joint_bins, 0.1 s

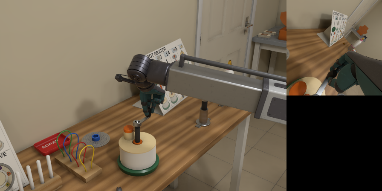R joints -19 97 247 -33 -99 91, 769 148 1073, -1 7 -100, 23 -97 -7, 15, tips 15 32 122, 24 63 123, 6 61 123, -8 29 64, -17 32 57. Torso joints 691. Base. Camera 131 945 1635, 57 -69 -44, -77 -63 -2

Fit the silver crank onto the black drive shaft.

128 128 128 128 128 128 0 128 128 128 128 128 128 128 128 128 128 128 128 128 128 128 128 128 128 128
